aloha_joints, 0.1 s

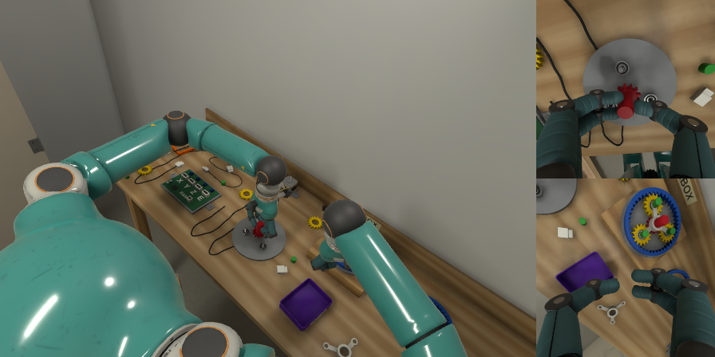R joints 105 91 -56 131 90 -88 101, 464 -251 143, 33 -1 -94, 79 -55 28, 14, tips 0 -16 129, 12 15 130, -12 15 130. L joints 113 37 -71 98 -91 97 -20, 466 -5 47, 2 7 -100, -28 -96 -7, 11, tips 0 17 129, 12 -11 131, -12 -12 131. Torso joints 365. Base. Camera 11 -365 782, 58 45 -68, 67 -73 9
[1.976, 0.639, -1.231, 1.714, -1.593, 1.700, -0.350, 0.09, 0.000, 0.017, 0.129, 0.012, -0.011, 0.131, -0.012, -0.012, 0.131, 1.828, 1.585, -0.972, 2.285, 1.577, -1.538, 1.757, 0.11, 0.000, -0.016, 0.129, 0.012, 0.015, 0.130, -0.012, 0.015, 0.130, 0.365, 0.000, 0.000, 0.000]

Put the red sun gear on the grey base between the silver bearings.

[1.968, 0.637, -1.236, 1.715, -1.602, 1.693, -0.350, 0.00, 0.000, 0.014, 0.128, 0.012, -0.007, 0.129, -0.012, -0.008, 0.129, 1.828, 1.585, -0.972, 2.285, 1.578, -1.538, 1.757, 0.11, 0.000, -0.016, 0.129, 0.012, 0.015, 0.130, -0.012, 0.015, 0.130, 0.365, 0.000, 0.000, 0.000]
